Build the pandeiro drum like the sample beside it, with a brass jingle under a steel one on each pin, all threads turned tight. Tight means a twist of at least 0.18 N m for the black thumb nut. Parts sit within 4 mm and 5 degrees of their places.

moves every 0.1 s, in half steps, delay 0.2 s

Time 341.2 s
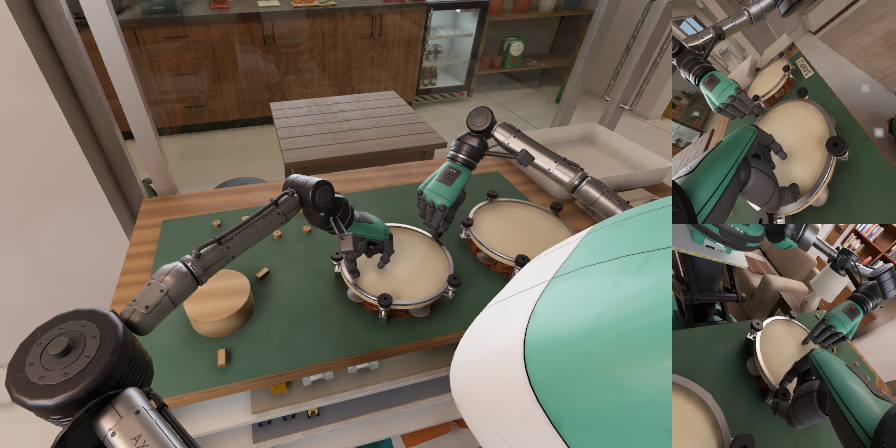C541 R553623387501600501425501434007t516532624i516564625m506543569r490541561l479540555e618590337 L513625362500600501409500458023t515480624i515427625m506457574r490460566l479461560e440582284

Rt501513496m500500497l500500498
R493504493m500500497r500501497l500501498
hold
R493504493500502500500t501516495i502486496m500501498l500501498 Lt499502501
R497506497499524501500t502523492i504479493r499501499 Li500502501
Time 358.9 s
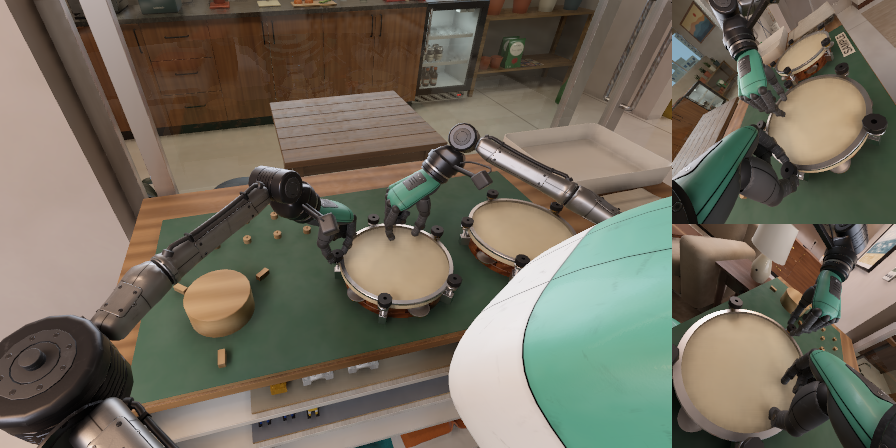C541 R534625387499600500403499476022t515520624i515572626m507544574r490540566l478539559e618593337 L498622370500600500422500438009t519470624i517437625m507455563r489457556l478458551e438580280

hold
L501506501
Ri500506500 L501506501497510500500
L501506501497528500500
L501506501497532500500
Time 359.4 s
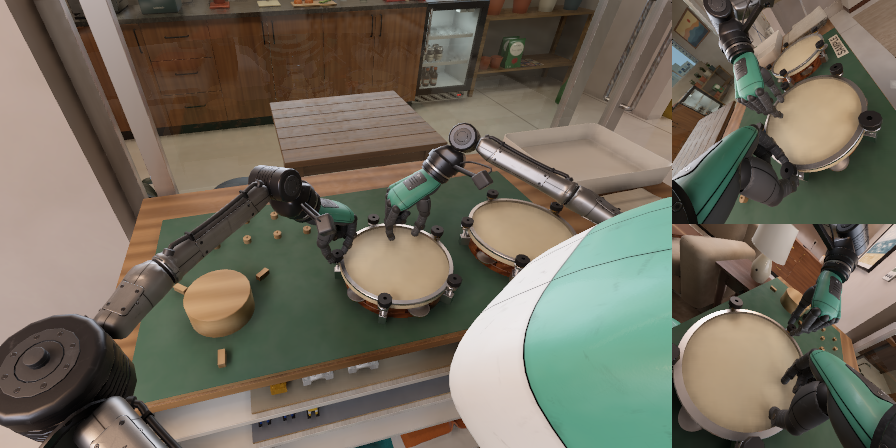C541 R535625387499600500403499476022t515521625i515573626m507544574r490540566l478539559e618593337 L498622370500600500421500439009t519470624i515437625m507455563r489457556l478458551e438580281

Rt501498500 Lt491477491i504521491
hold
hold
hold
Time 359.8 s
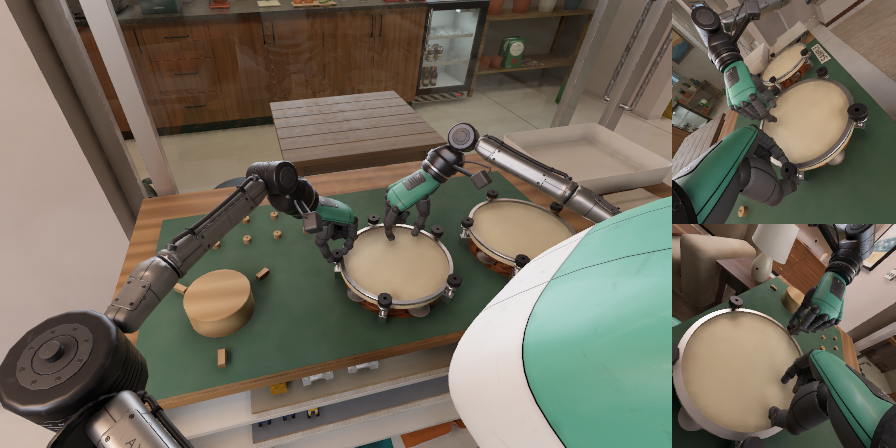C541 R535625387500600500403500476022t515521625i515573625m507544574r490540566l478539559e618593337 L498623370500600500413500451009t519470624i515437625m507455563r489457556l478458551e439582283

Lt495483494i503516494
L500504500t497494499i501506499
Rt501499501i499505502 Lt500501500i500499500
Li500499500
Rt501500501 Lt499502500i500498500
Rt501500500 L499502501t499499500i500501500
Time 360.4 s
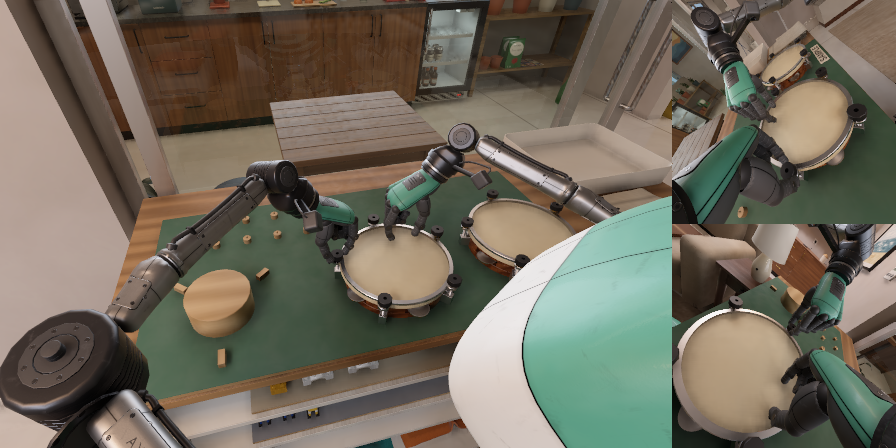C541 R534625387500600500403500476022t515521625i515572626m507544574r490540566l478539559e618593337 L498622370500600499413499451012t520472625i515435625m507455563r489457556l478458551e439581283

L500486503t499502500i500498500
L501472499500496500500t499503500i500497500
L512468484500488500500
L522476470500480500500t499503500m500501504r500501504l500501503
